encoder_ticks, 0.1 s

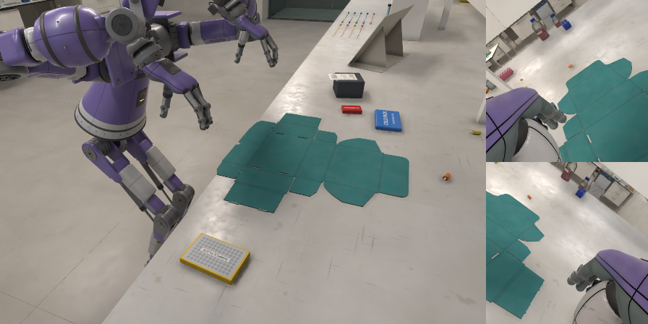R joints 30 109 16 114 97 -66 31, 459 -358 1141, 0 0 -100, 100 0 0, 96, tips 15 -12 123, 21 106 124, 4 106 125, -13 107 122. L joints 121 24 -58 112 65 -115 73, 484 36 1159, 0 0 -100, -100 0 0, 96, tips 15 12 123, 21 -106 124, 4 -106 125, -13 -107 122. Torso joints 412. Base. Camera 855 -961 1479, -32 77 -55, 93 37 -2
2389,3285,2232,3350,3147,1299,2403,96,15,-12,123,21,106,124,4,106,125,-13,107,122,3422,2323,1390,3319,2787,741,2878,96,15,12,123,21,-106,124,4,-106,125,-13,-107,122,412,0,0,2048

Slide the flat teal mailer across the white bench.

2388,3287,2233,3351,3147,1300,2404,96,15,-12,123,21,106,124,4,106,125,-13,107,122,3421,2324,1390,3319,2787,741,2878,96,15,12,123,21,-106,124,4,-106,125,-13,-107,122,412,2,-19,2051
